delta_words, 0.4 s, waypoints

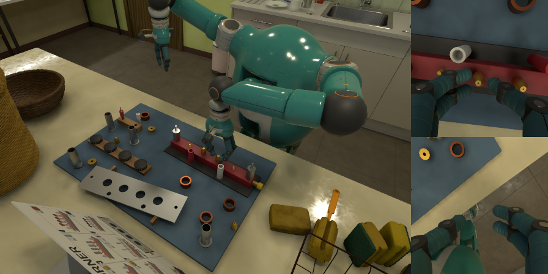R -151 471 941, 0 100 0, -38 0 92, 34, tips 0 -27 146, 12 25 147, -12 25 147. L 56 605 583, 1 100 -8, -86 5 51, 19, tips 0 19 145, 12 -17 146, -12 -17 146. Base. Camera 683, 2 67 74, 100 -2 0

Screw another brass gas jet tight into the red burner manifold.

R right 0 open 1t500500500i500500500m500500500 L right 1 near 1 tipnear 1 ccw 48 tipleft 3t500500500i500500500m500500500 B500500500
